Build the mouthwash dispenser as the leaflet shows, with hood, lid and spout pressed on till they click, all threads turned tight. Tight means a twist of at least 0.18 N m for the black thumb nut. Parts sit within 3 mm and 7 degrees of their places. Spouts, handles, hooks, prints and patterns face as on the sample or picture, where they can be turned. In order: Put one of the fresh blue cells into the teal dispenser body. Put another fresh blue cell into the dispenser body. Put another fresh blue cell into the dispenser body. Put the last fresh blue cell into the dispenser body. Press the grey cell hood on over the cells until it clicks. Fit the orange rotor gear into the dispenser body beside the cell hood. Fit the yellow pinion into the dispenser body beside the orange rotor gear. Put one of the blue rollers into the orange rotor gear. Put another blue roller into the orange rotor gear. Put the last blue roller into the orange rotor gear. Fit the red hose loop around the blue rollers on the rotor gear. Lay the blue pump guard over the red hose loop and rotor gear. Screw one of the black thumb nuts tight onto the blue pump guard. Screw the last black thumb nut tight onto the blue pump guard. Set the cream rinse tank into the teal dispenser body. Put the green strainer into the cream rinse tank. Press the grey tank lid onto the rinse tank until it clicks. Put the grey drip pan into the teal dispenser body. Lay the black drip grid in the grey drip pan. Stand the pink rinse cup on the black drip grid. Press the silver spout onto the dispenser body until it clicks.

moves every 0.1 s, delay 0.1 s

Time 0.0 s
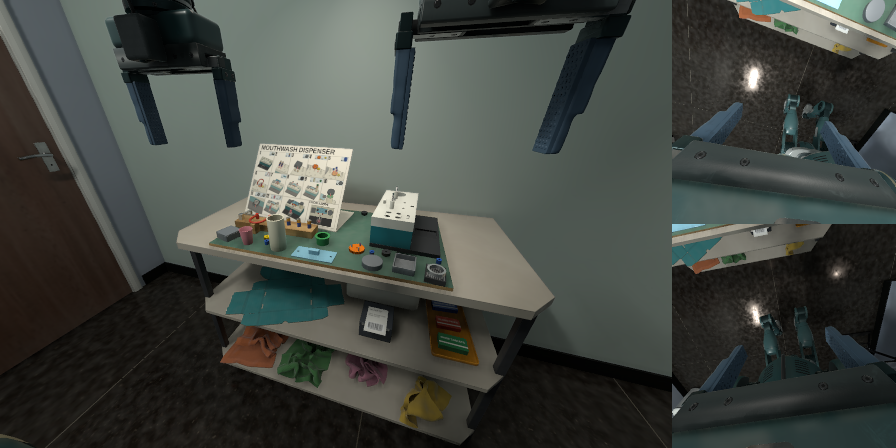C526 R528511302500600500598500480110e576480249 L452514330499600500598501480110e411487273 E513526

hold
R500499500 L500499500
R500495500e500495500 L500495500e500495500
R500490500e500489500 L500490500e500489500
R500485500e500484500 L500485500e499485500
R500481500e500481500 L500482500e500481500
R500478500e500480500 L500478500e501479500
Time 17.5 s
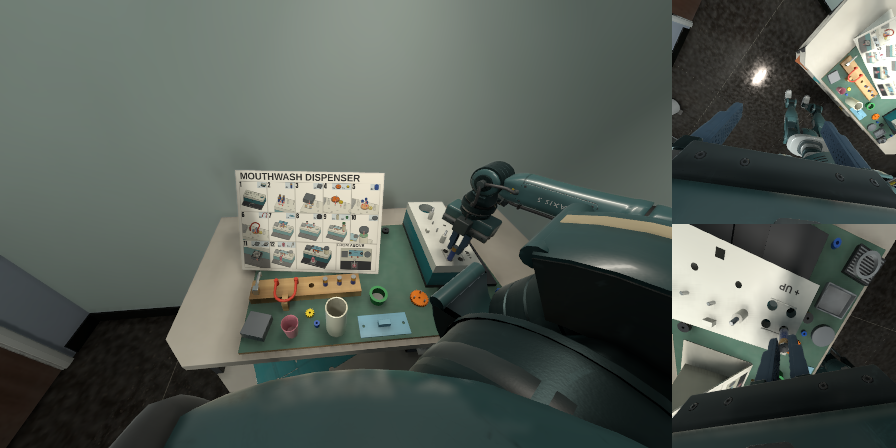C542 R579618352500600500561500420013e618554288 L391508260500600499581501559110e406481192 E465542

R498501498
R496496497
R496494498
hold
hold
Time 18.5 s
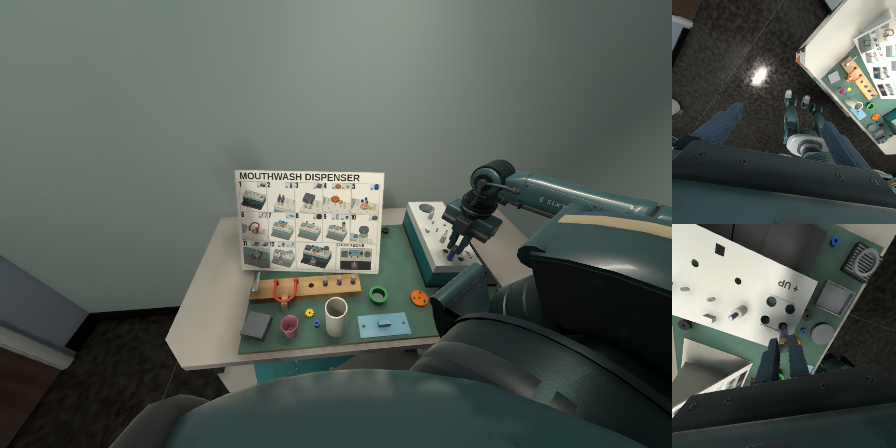C542 R579617351500600500560500420013e618553288 L391507260500600499581501559110e406481192 E465542

R501504501
R502504500
R503504501e500503499
R503504502e499504501
R501505502
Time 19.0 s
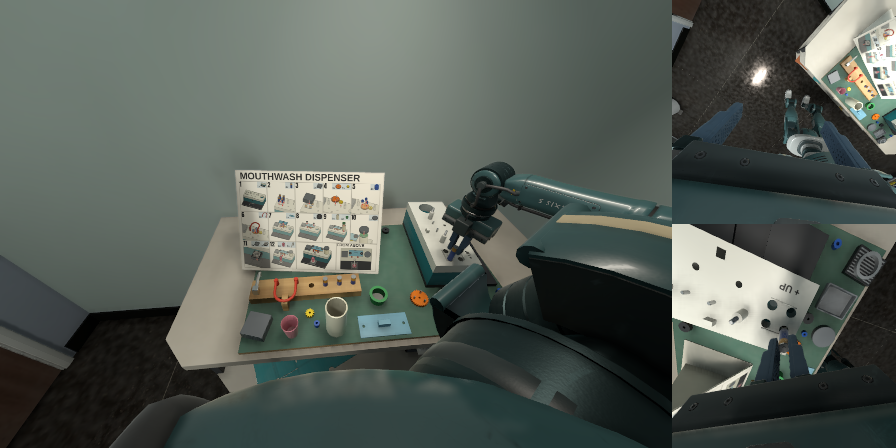C542 R579617352500600501561501421013e618554288 L391507260500600499581501559110e406481192 E465542

hold
R499502499
hold
hold
hold
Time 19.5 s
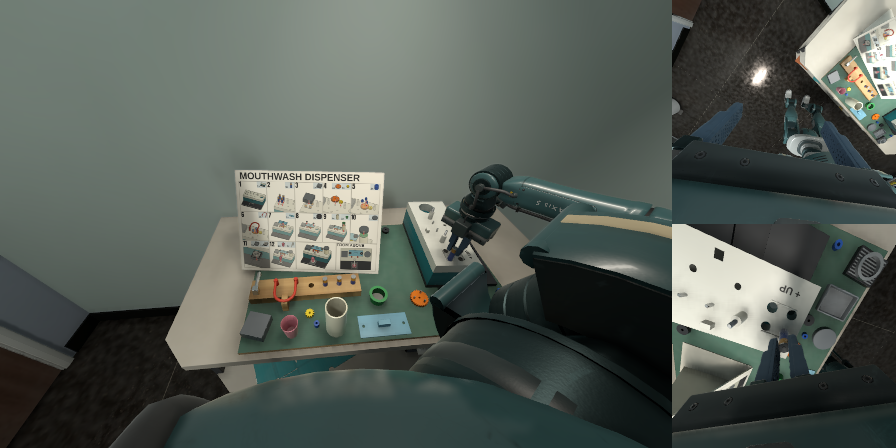C542 R579619352501600501560500420013e618554288 L391507260500600499581501559110e406481192 E465542

R500507500
R500514500
R500516500
R500514500
R500508500
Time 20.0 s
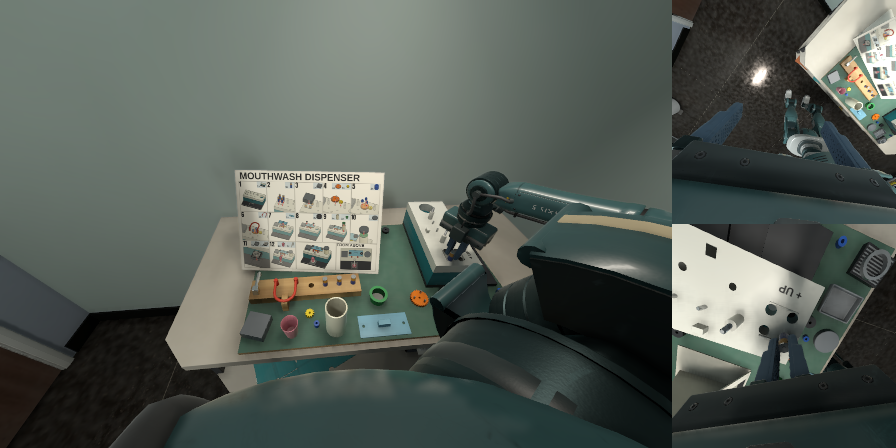C542 R579625352501600501561500420013e618553289 L391507260500600499581501559110e406481192 E465542

hold
hold
R500500500500500500510
R500500500500500500509
hold
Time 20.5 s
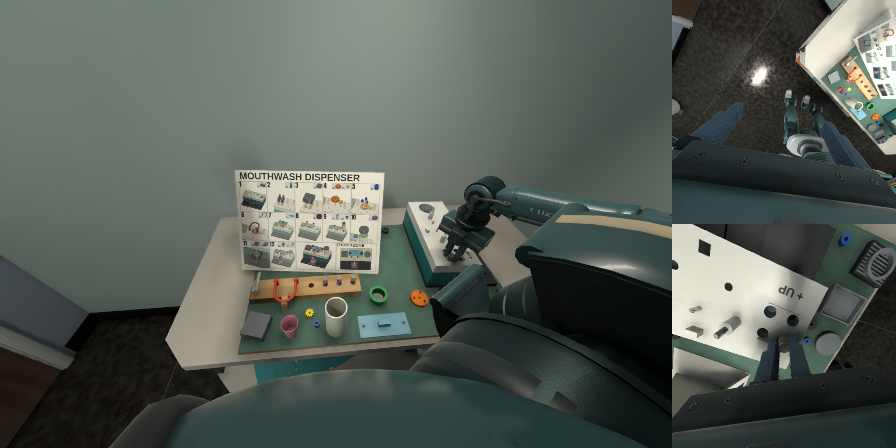C542 R579626352501600501561500420019e618553289 L391507260500600499581501559110e406481192 E465542

hold
R499493500
R497480500500501500500e501503496
R485477498499504500500e499502503
R464487497499508500500e495498517
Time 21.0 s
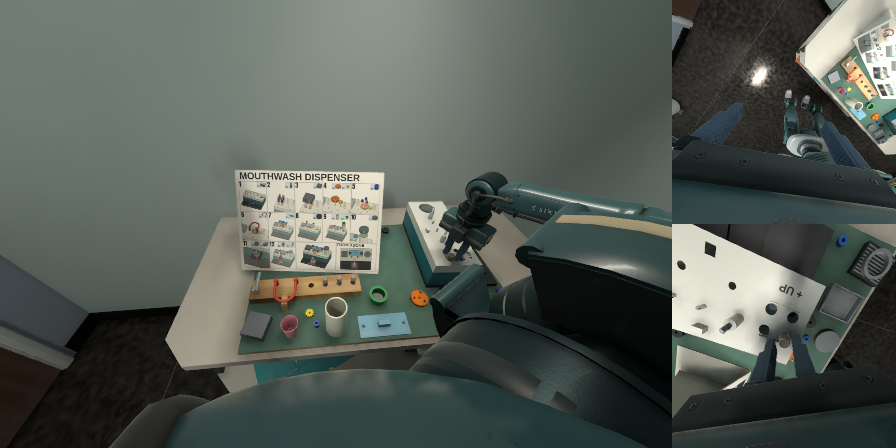C542 R578620352501600501559500419022e618553289 L391507260500600499581501559110e406481192 E465542

R449496496500511500500
R446501495500513500500
R447504495500513500500
R447506495500513501500
R447507496500513501500
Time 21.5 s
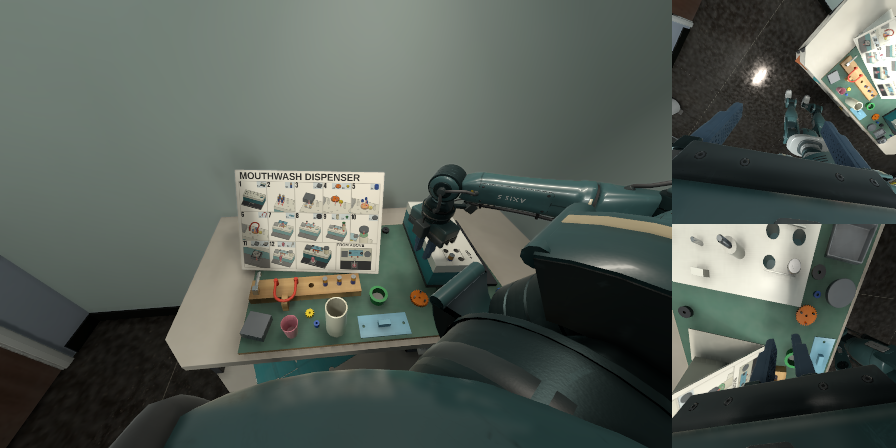C542 R550620349501600500540500409022e608547309 L391507260500600499581501559110e406481192 E465542

R447508496500513501500
R447510496500513501500
R447511496500513501500
R448511496500512501500
R448512496500512501500
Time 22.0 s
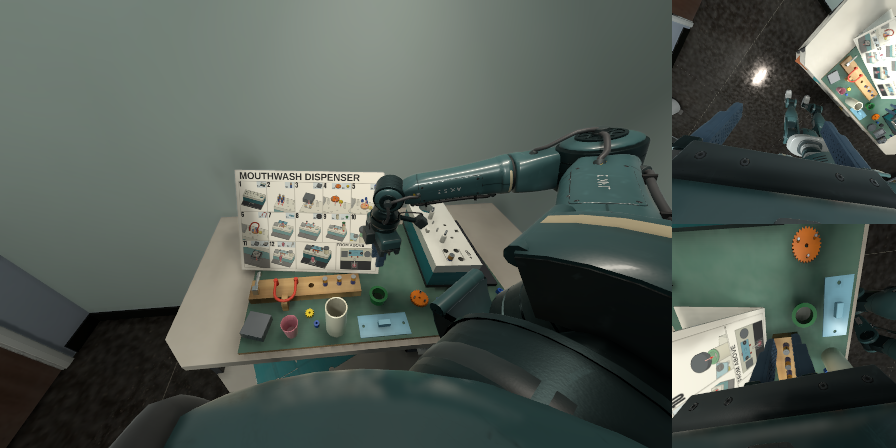C542 R523625346501600500519500402022e591542328 L391507260500600499581501559110e406481192 E465542

R447513496500513500500
R448514496500513500500
R455516497501510501500
R467518498501508501500e463506510
R480514499500505501500e477504505
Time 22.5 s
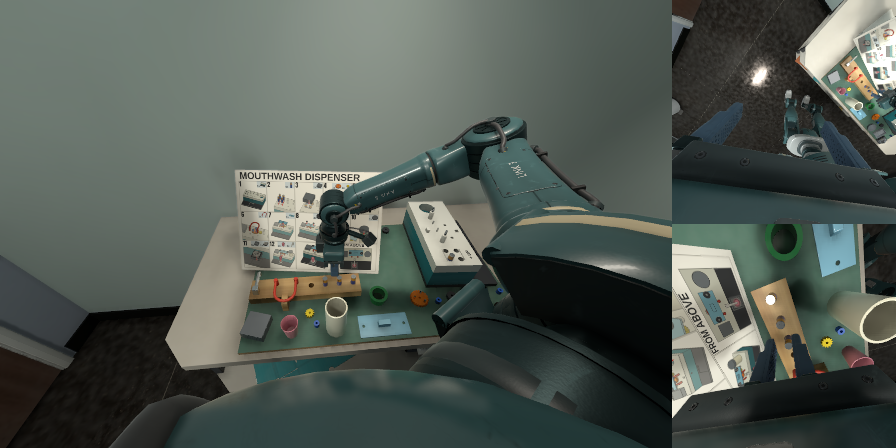C542 R495632343500600500497500400022e563544341 L391507260500600499581501559110e406481192 E465542

Re490502502
R499501500
hold
hold
hold
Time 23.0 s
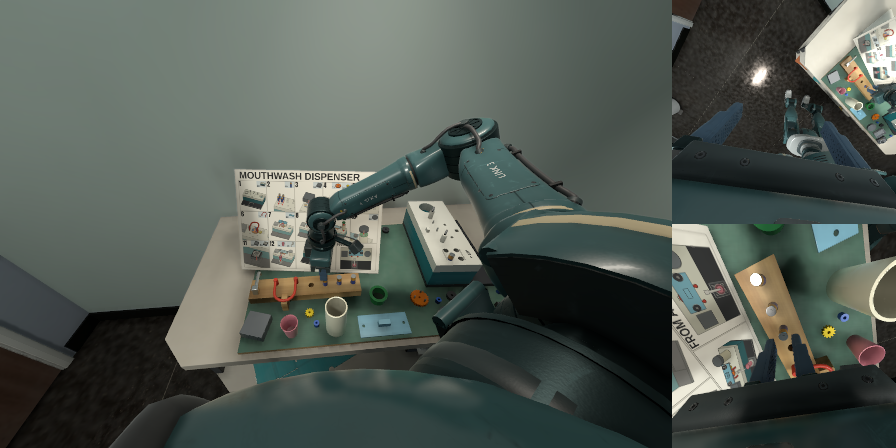C542 R490636342500600500492500400022e556544342 L391507260500600499581501559110e406481192 E465542

R500510500
R501519500
R501519500
R500514500
R500508500
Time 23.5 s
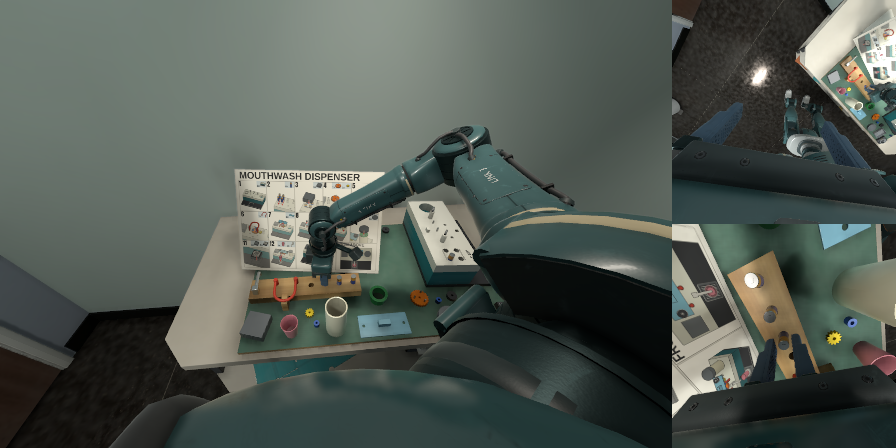C542 R490643342500600500493500400022e555547342 L391507260500600499581501559110e406481192 E465542

hold
hold
hold
R499500500500500500478
hold
R500500500
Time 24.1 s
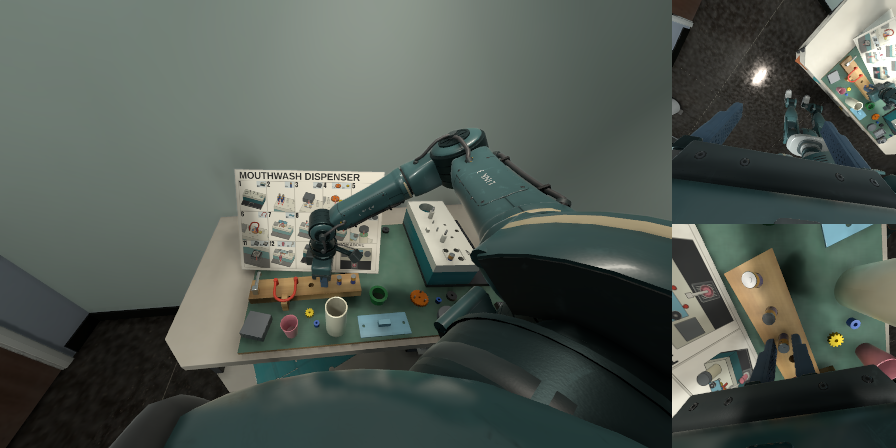C542 R490644342500600500493500400014e554548342 L391507260500600499581501559110e406481192 E465542

hold
hold
hold
R500497500
R500492500
R500487500
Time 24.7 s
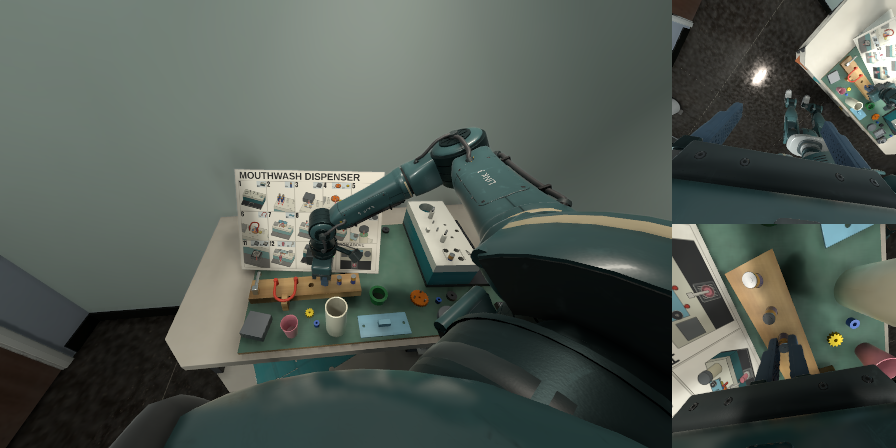C542 R490642342500600500493500400013e555548342 L391507260500600499581501559110e406481192 E465542

R500483500
R503477500
R508470501
R519468502
R534472503500501500500
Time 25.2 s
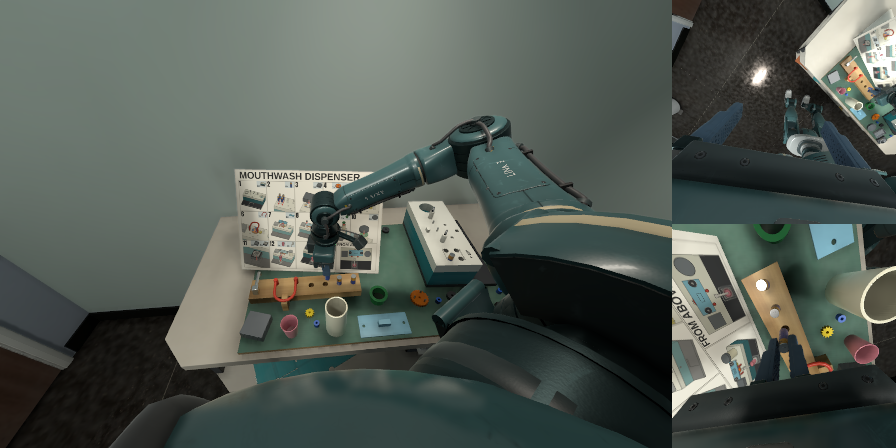C542 R495629343499600500493500400013e563542341 L391507260500600499581501559110e406481192 E465542

R545477503
R549482503
R550485504500501499500
R550486504
R550486504
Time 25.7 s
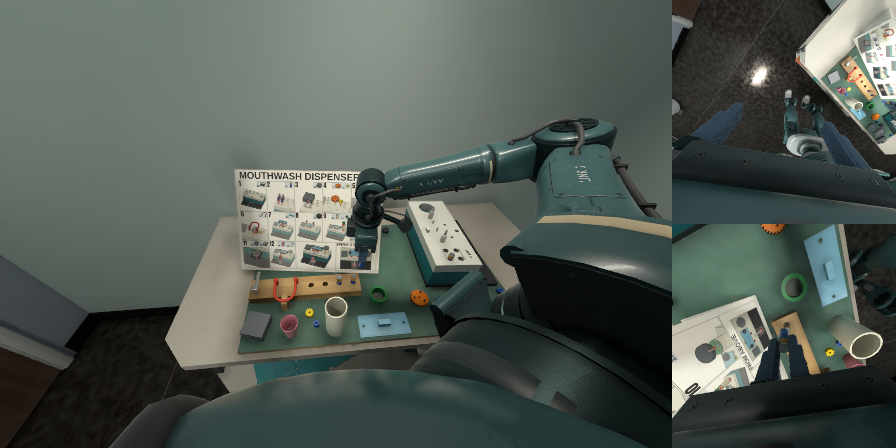C542 R521618346499600501491501400013e592541327 L391507260500600499581501559110e406481192 E465542

R551487504500501500500
R551488504
R551488504500501499500
R552489504
R551490505500501499500e520514462
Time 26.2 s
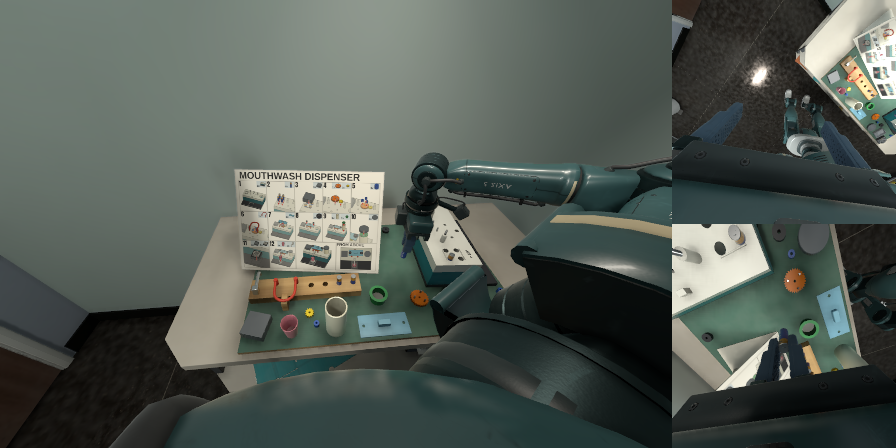C542 R550611349500600501489501401013e611547305 L391507260500600499581501559110e406481192 E465542

R552492505e516517463
R552494505499501500500
R552497505
R551503504500501499500
R541511503e504507482
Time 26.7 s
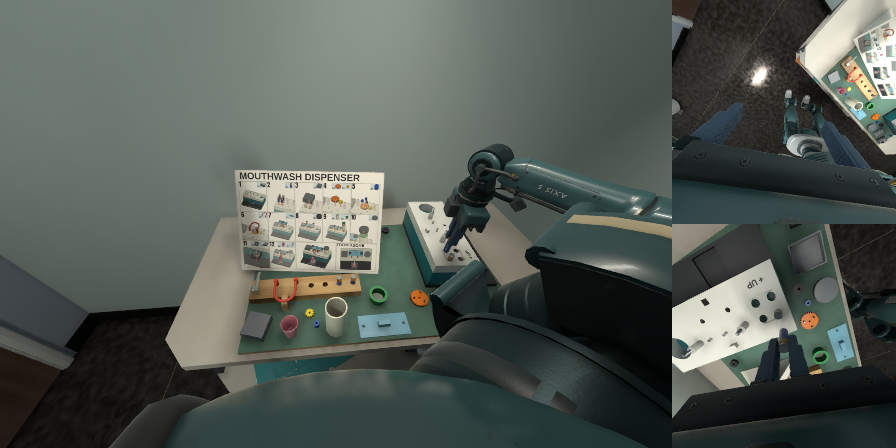C542 R579609352499600500487500401013e618554287 L391507260500600499581501559110e406481192 E465542

R524521502
R510520501
R503510501
R500502500
hold
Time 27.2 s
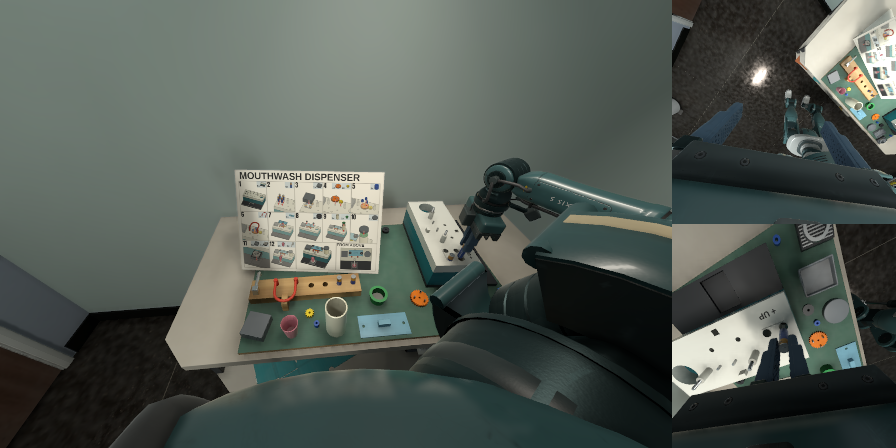C542 R586616352500600500487500401013e619555285 L391507260500600499581501559110e406481192 E465542

hold
R502503500
R504507499
R503506499501501500500
R501504500
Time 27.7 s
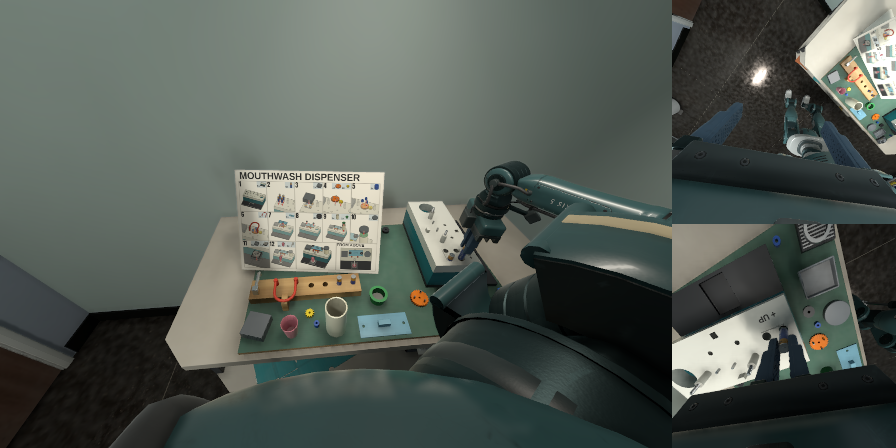C542 R587618352500600501486501401013e619555284 L391507260500600499581501559110e406481192 E465542

R500502499
R501501499
R502500500
R502500502
R500501502
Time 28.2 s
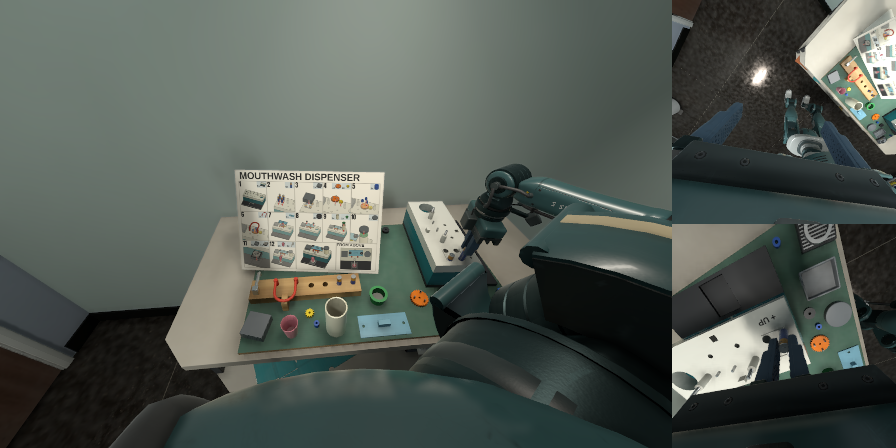C542 R587619352500600501486501401013e619555283 L391507260500600499581501559110e406481192 E465542

R499503501500500500500
hold
hold
hold
R499506500
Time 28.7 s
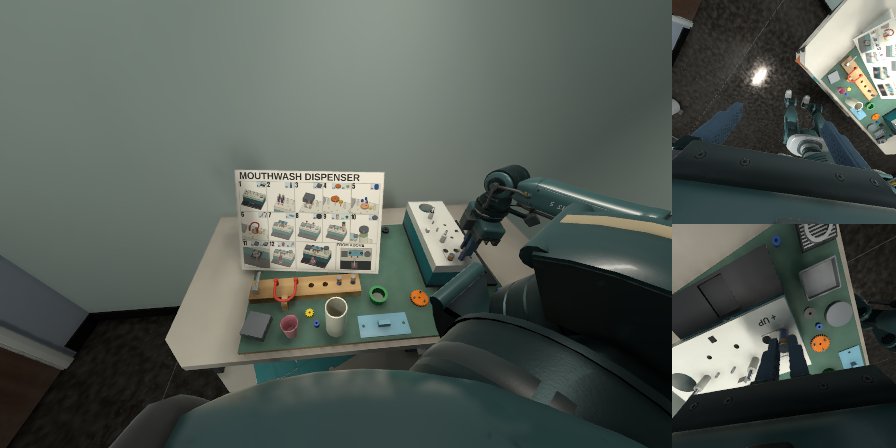C542 R587620352500600501486501401013e619555284 L391507260500600499581501559110e406481192 E465542

R500513500
R500515500e499503502
R500514500
R500509500
hold
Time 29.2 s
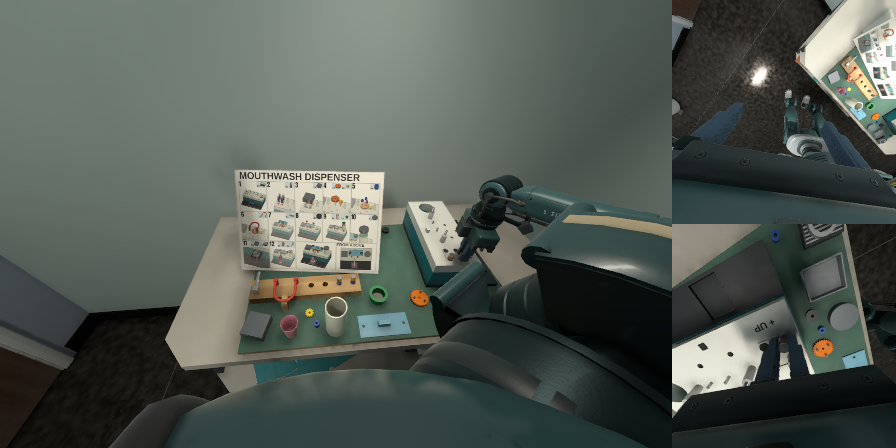C542 R587626352500600501486501401013e618555285 L391507260500600499581501559110e406481192 E465542

hold
hold
R500500499500500500510
R500500499500500500509
hold
hold
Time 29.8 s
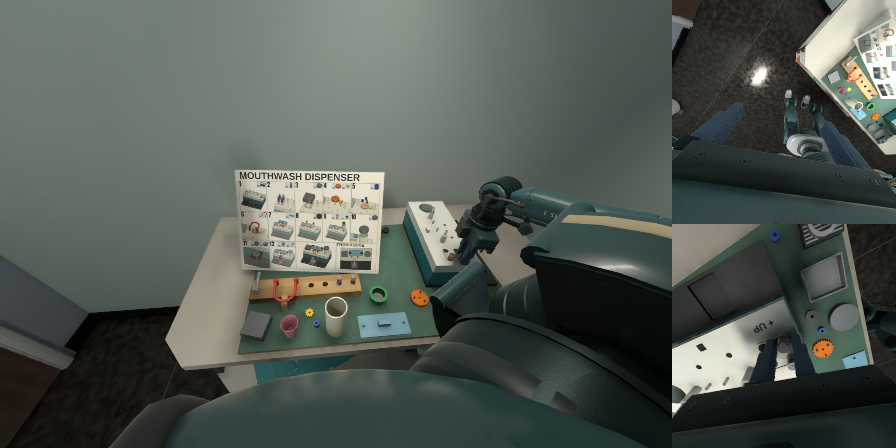C542 R587626352500600501486501401022e619555285 L391507260500600499581501559110e406481192 E465542

R500493501
R498480501
R486476499
R465483497e497498512
R451492497e494498522
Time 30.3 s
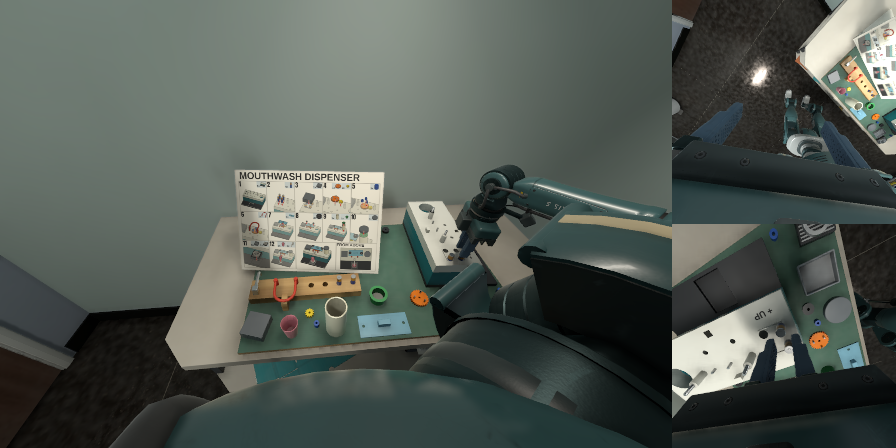C542 R582619352500600501486501401022e619554285 L391507260500600499581501559110e406481192 E465542

R447498496e492494528
R447502496e489491533
R448505496500501501500
R448508496500501501500
R448510496
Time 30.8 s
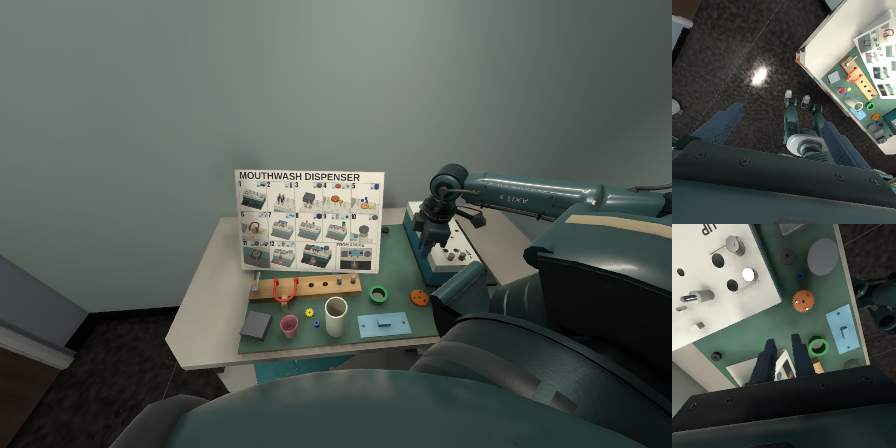C542 R550619349500600501485501401022e611548306 L391507260500600499581501559110e406481192 E465542

R448511496
R448512496500501500500
R449513496e460493541 Le500499500
R449514497
R449515496
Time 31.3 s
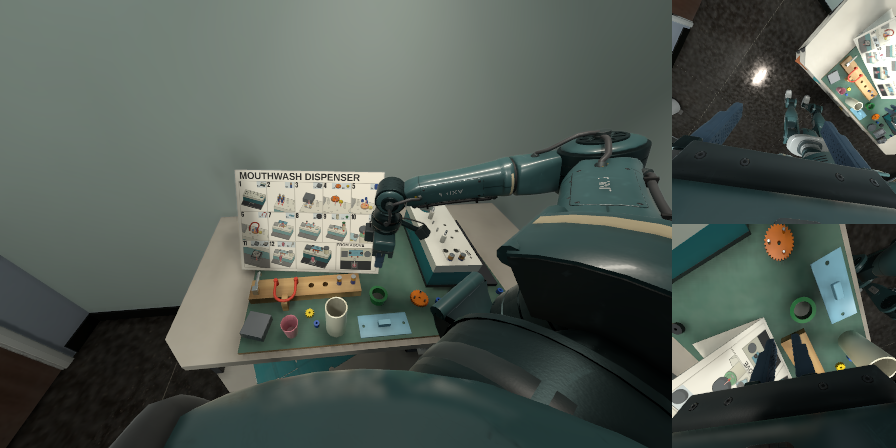C542 R522627346500600500485501401022e589543329 L391507260500600499581501559110e406481192 E465542

R449515497500501501500
R457516497
R468518498
R481514499
R492506500
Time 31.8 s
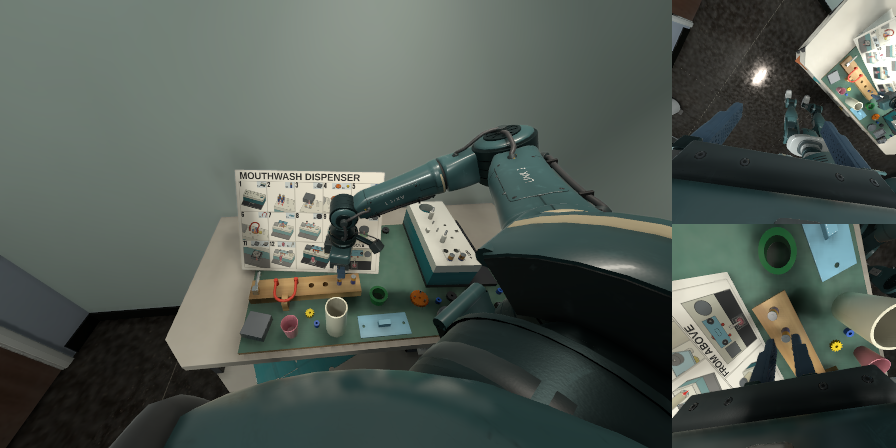C542 R501636344500600500484500401022e568546339 L391507260500600499581501559110e406481192 E465542

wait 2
R501500500
hold
R501500500
hold
R501500500
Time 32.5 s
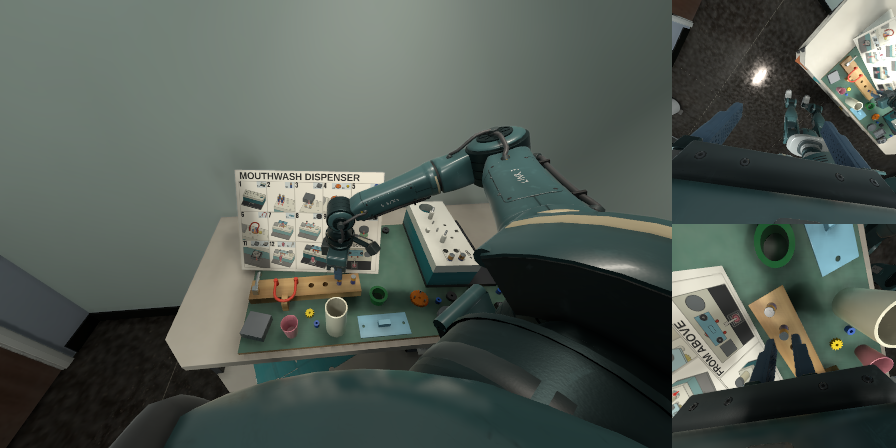C542 R501636344499600500484500401022e568546339 L391507260500600499581501559110e406481192 E465542

hold
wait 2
R500510500e493501502
R500519500
R500519500
R500515500
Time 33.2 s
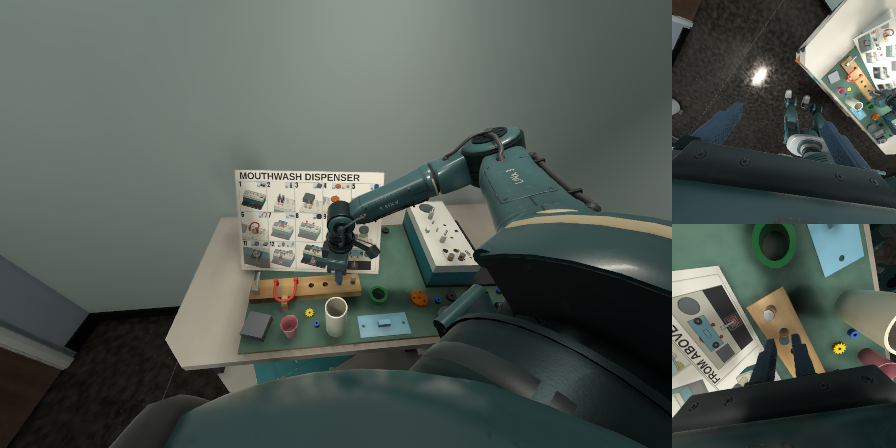C542 R501641344499600500484500401022e566548340 L391507260500600499581501559110e406481192 E465542

R500508500
hold
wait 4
R499500500
hold
hold
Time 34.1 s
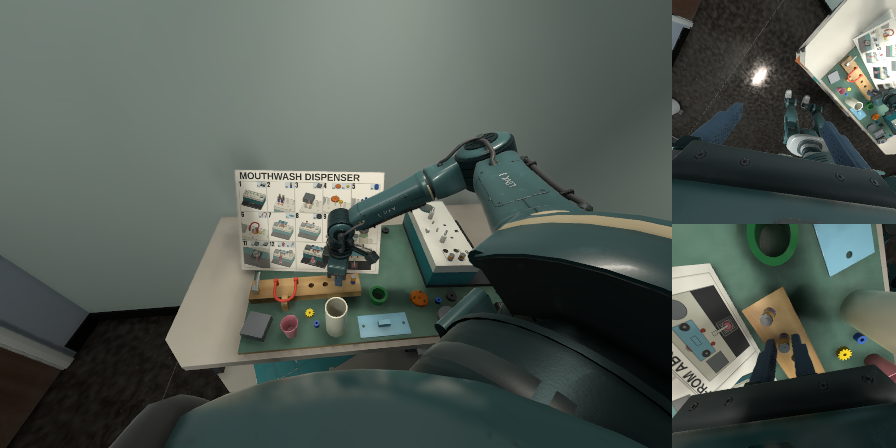C542 R500644344499600500484500401022e565549340 L391507260500600499581501559110e406481192 E465542

hold
R500500500500500500478
hold
hold
hold
R500497500
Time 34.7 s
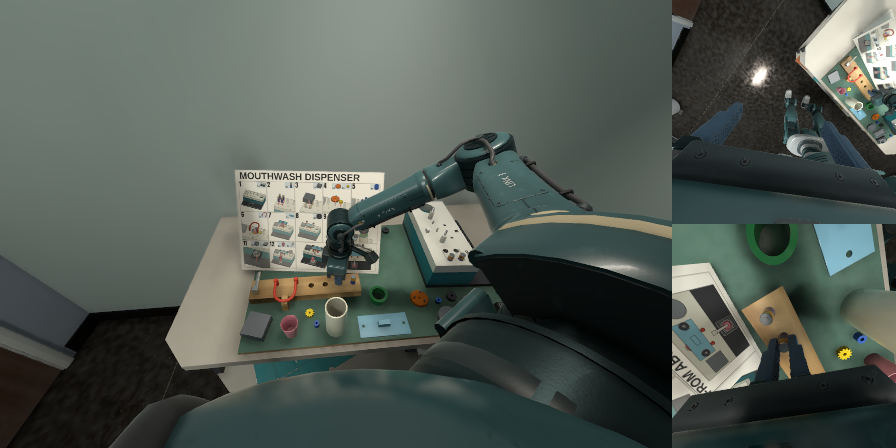C542 R500644344499600500484500401013e565549340 L391507260500600499581501559110e406481192 E465542

R500492500
R500487500
R500483500
R502478500
R506472501500502500500
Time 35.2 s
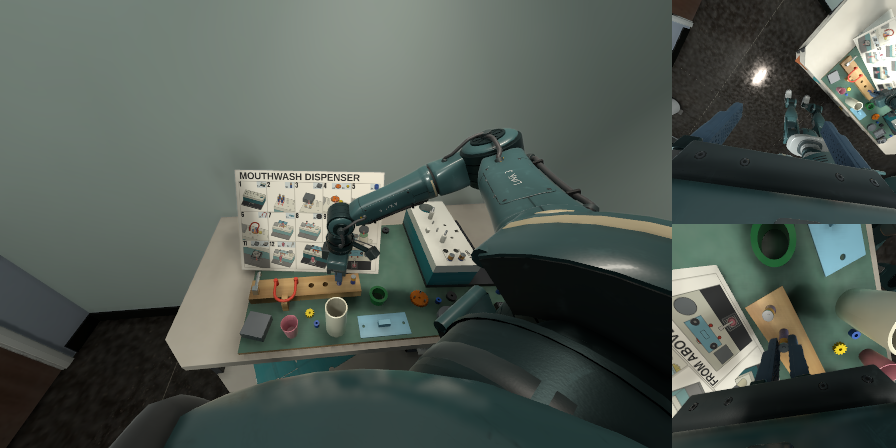C542 R501638344499600500484500401013e568546339 L391507260500600499581501559110e406481192 E465542

R516470503500505500500
R529472506500509500500
R538477508499512500500
R543482508499514499500
R545484509500514499500
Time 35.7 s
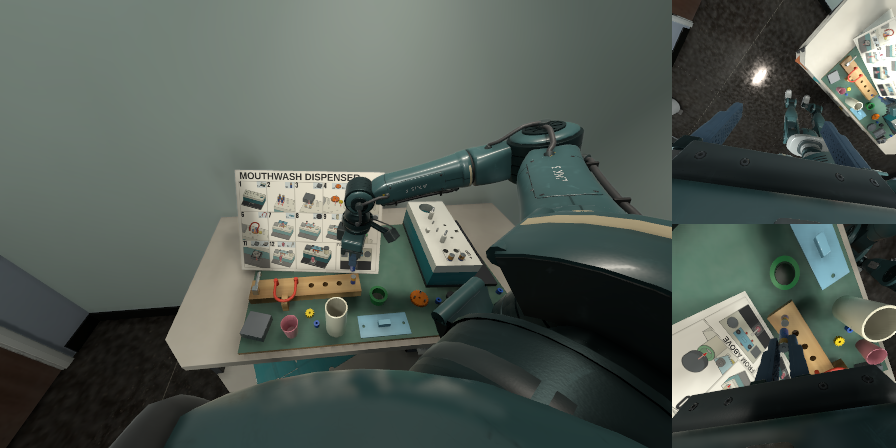C542 R515623347499600500468500405013e587542330 L391507260500600499581501559110e406481192 E465542

R545486509500514500500
R546487509500515500500
R547488510500515499500
R547489510500514499500
R547490510500514500500
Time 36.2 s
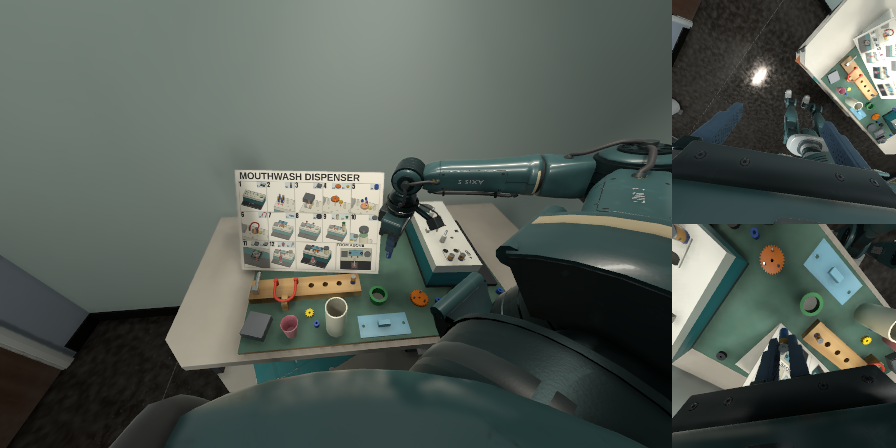C542 R538616352499600500446500416013e603544317 L391507260500600499581501559110e406481192 E465542

R547492510500515500500e518510470
R547495510500515499500
R546498510500515499500
R547502509500515499500
R541506508500512500500
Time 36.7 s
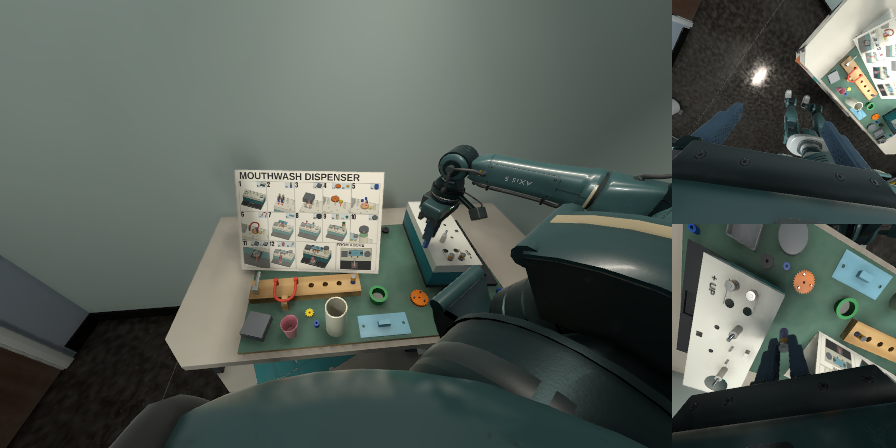C542 R567612359500600500422500437013e614549299 L391507260500600499581501559110e406481192 E465542

R528510506500508500500e504505490
R516509503500505499500
R506505502
hold
R500500500
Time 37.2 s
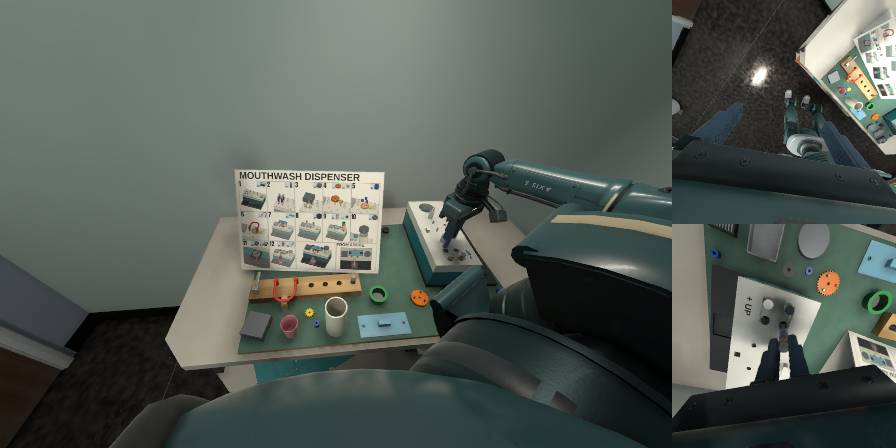C542 R578616361500600500415500447013e615550296 L391507260500600499581501559110e406481192 E465542

hold
R500501498
R501505496501500501500
R502507496
R502505498
R500503499
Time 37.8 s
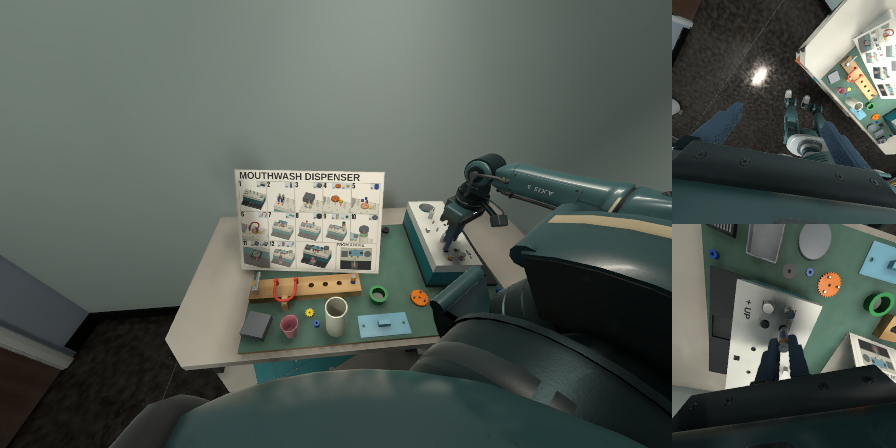C542 R579618360499600501416500446013e616550295 L391507260500600499581501559110e406481192 E465542

R499501498
R500501498
R502501500
R502501501
R500502501
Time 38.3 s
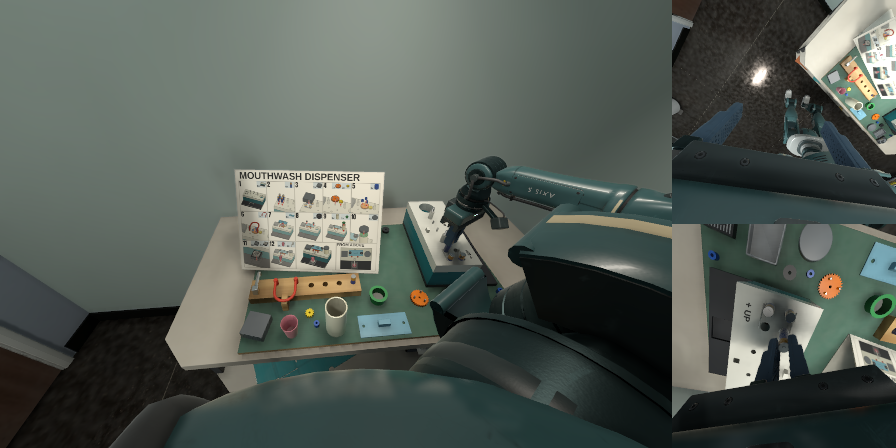C542 R579618360499600501416500446013e616550294 L391507260500600499581501559110e406481192 E465542

R499502501
hold
hold
R500507500
R500513500
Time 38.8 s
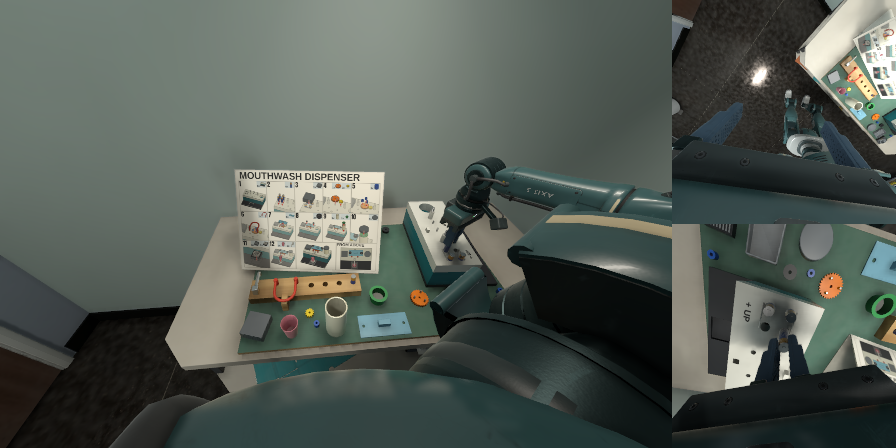C542 R579619360499600501416500446013e616550295 L391507260500600499581501559110e406481192 E465542

R500515500
R500514500
R500509500
hold
hold
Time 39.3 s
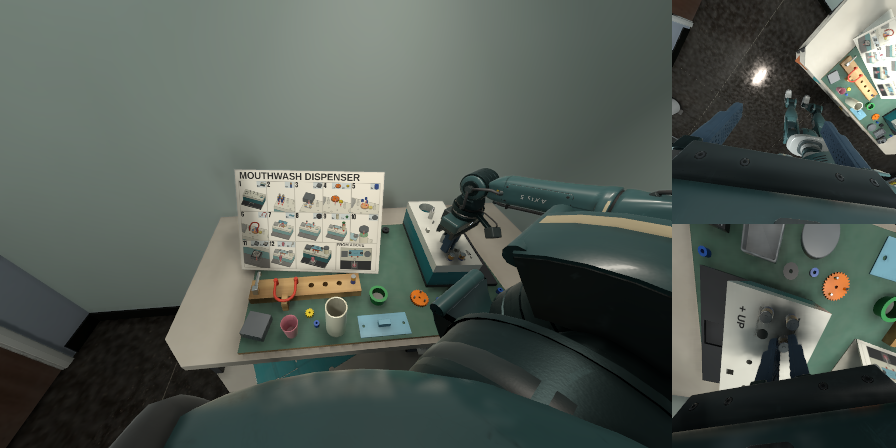C542 R579626360499600501416500446013e615549297 L391507260500600499581501559110e406481192 E465542

R500500500500500500510
R500500500500500500509
hold
hold
R500498499
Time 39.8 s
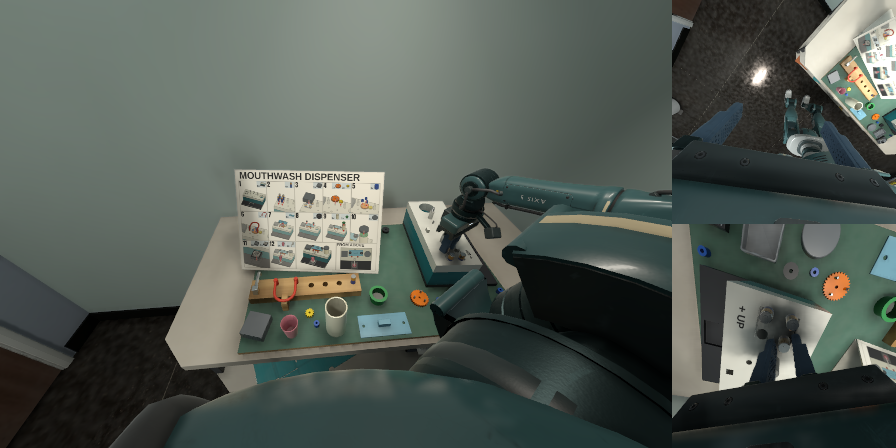C542 R579626360499600501416500446022e615549297 L391507260500600499581501559110e406481192 E465542

R499487499
R495477499
R478480496500498500500e498501504
R461489493500496500500e494501513
R453496492500495500500
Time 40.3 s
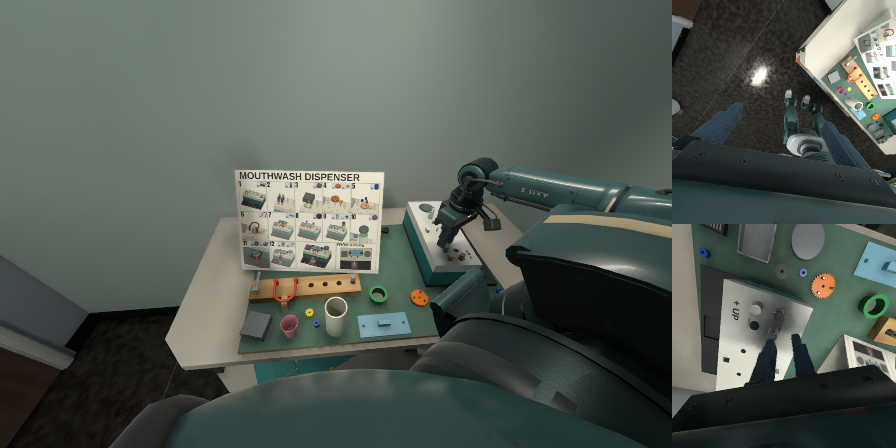C542 R570618358499600501417500444022e615550298 L392507260500600499581501559110e406481192 E465542

R451501490499495500500
R452506489499495500500
R451510490500495500500
R452512491500496500500
R453513491500496500500
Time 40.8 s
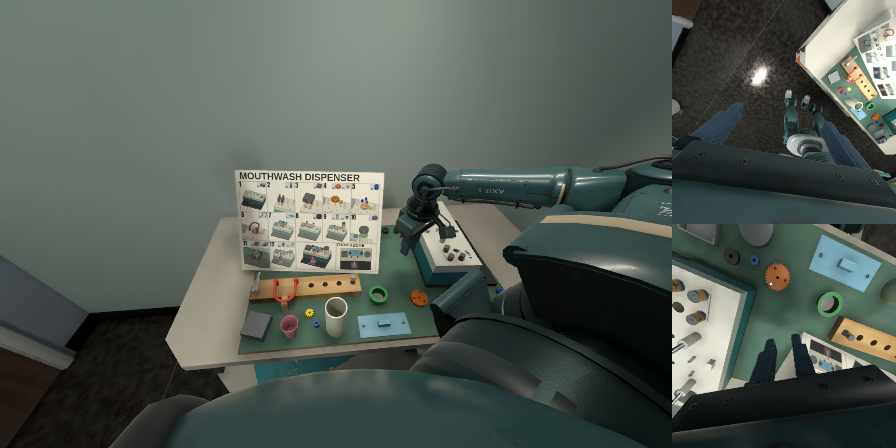C542 R545621352500600501422501437022e607546310 L391507260500600499581501559110e406481192 E465542

R454514491500495500500
R454516491500495501500
R454517491500496501500e461496533
R457517492500496500500e459498530
R467518494500496500500e465501522
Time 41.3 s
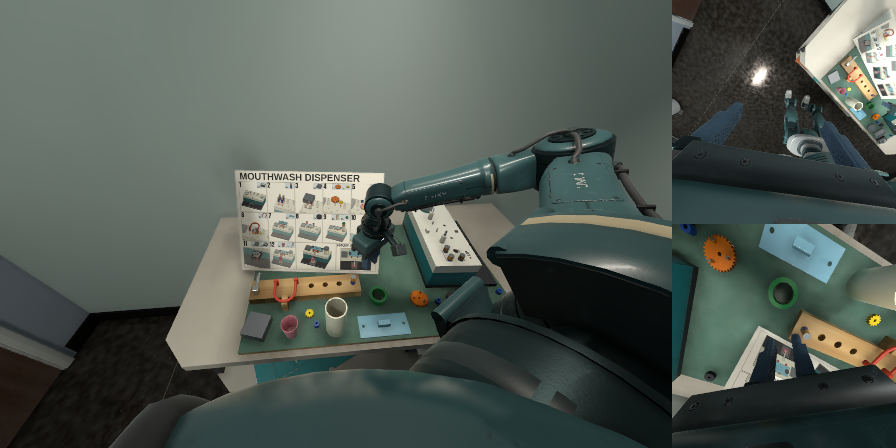C542 R517632346500600501429501430022e583543333 L391508260500600499581501559110e406481192 E465542

R478518496
R490511498
R497504499
hold
hold
R501509501500499500500
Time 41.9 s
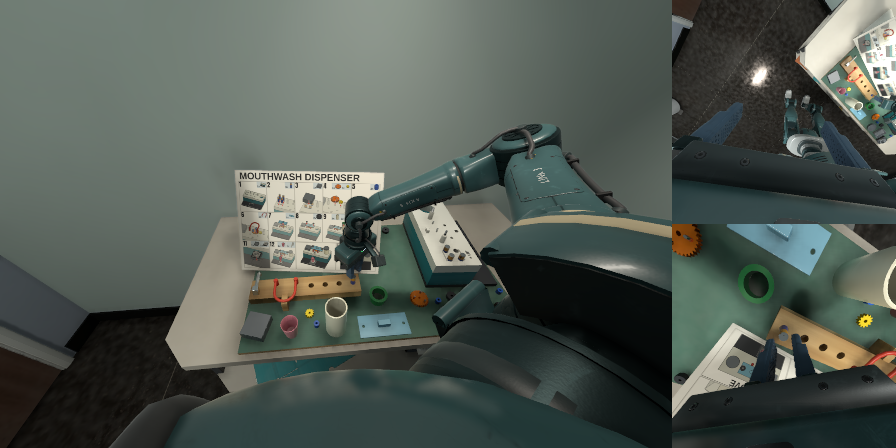C542 R511636345500600501430500429022e576544336 L391507260500600499581501559110e406481192 E465542

R501519501
R500520500
R500514500
R500508500
hold
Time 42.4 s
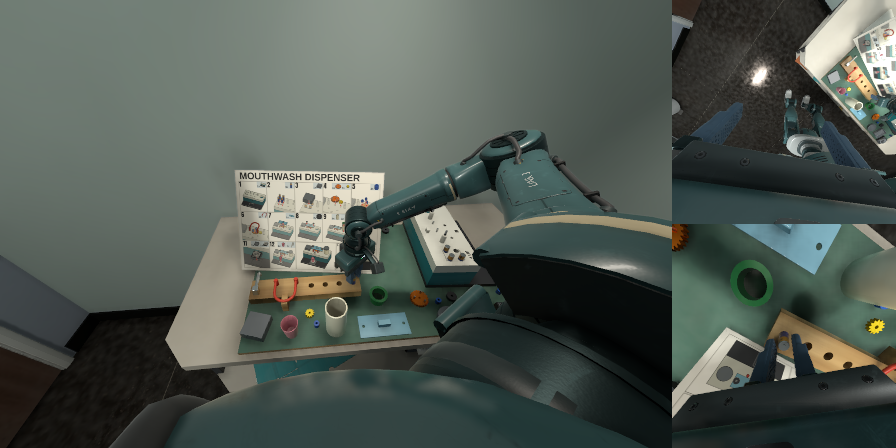C542 R511644345500600500430500428022e573548337 L391507260500600499581501559110e406481192 E465542

hold
hold
R500499500500500500478
hold
hold
hold
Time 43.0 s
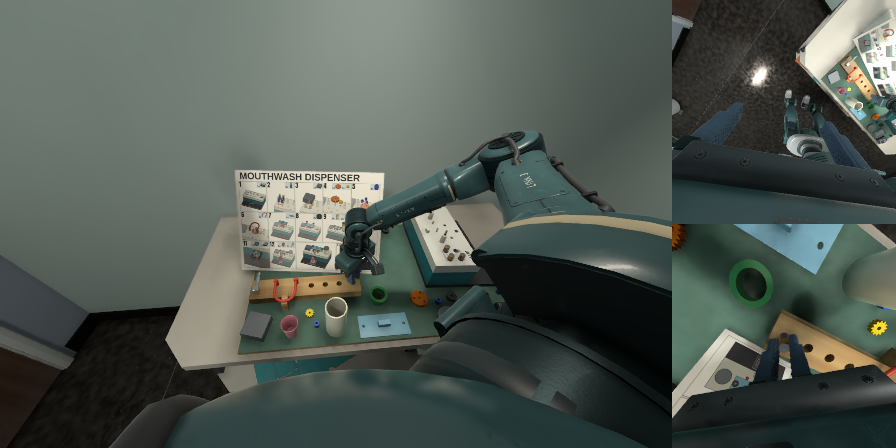C542 R511644345500600501430500428014e573548337 L391507260500600499581501559110e406481192 E465542

hold
hold
R500497500
R500492500
R500487500
R500484500
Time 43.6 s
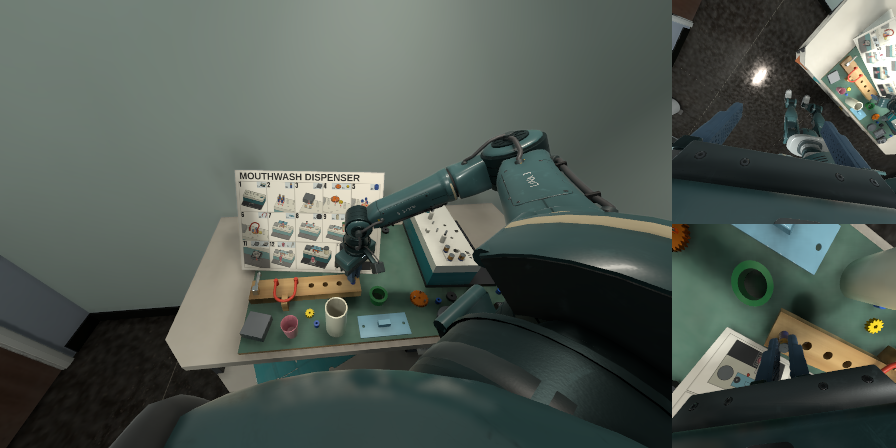C542 R511642345500600501430500428013e574547337 L391507260500600499581501559110e406481192 E465542

R506479501
R516476503
R528474506
R540476508
R547477509
